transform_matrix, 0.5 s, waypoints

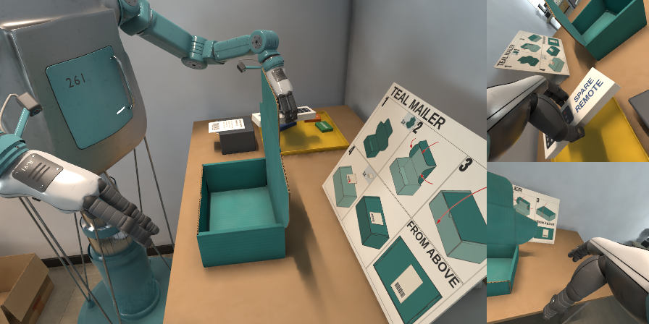R 431 -314 233, 14 36 -92, 98 -17 8, 96, tips 15 -12 123, 21 106 124, 4 106 125. L 492 328 117, 8 11 -99, -66 75 3, 49, tips 15 -13 125, 21 -77 126, 4 -77 126. Base. Camera 730 -556 512, -34 78 -52, 93 35 -9
right matrix: 0.130 0.982 0.140 0.431 0.919 -0.172 0.355 -0.314 0.373 0.082 -0.924 0.233; gripper: 0.096; thumb: 0.015 -0.012 0.123; index: 0.021 0.106 0.124; middle: 0.004 0.106 0.125
left matrix: -0.745 -0.663 0.079 0.492 -0.655 0.748 0.108 0.328 -0.130 0.029 -0.991 0.117; gripper: 0.049; thumb: 0.015 -0.013 0.125; index: 0.021 -0.077 0.126; middle: 0.004 -0.077 0.126
base: 0.000 0.000 0.000

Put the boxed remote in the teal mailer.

right matrix: 0.130 0.982 0.140 0.431 0.919 -0.172 0.355 -0.314 0.373 0.082 -0.924 0.232
left matrix: -0.509 -0.860 -0.042 0.391 -0.858 0.503 0.105 0.206 -0.070 0.090 -0.994 0.156; gripper: 0.035; thumb: 0.016 -0.029 0.123; index: 0.021 -0.067 0.124; middle: 0.004 -0.070 0.124
